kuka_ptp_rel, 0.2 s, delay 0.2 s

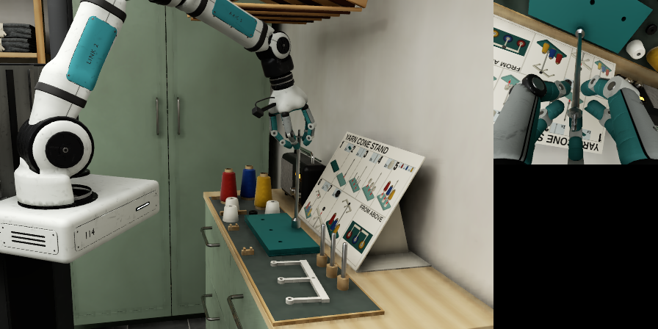R joints -55 17 96 -5 48 -32, 421 495 268, 23 23 -95, -3 97 23, 32, tips 0 -24 146, 23 -7 147, 14 19 147, -14 19 147, -22 -7 147. Torso joints 661. Base. Camera 691 -740 463, -31 93 -20, 95 32 1

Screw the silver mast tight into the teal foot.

PTP_REL {A1 0.35, A2 2.97, A3 -5.45, A4 1.15, A5 7.09, A6 -13.62}
GRIP(32.6)
